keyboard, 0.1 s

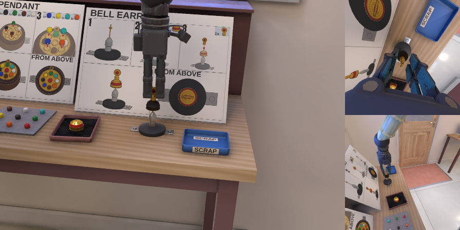R -30 308 870, 1 100 0, 5 0 -100, 30. Camera 425, 2 40 92, 100 -5 0

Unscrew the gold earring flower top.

> r1 q1 x30
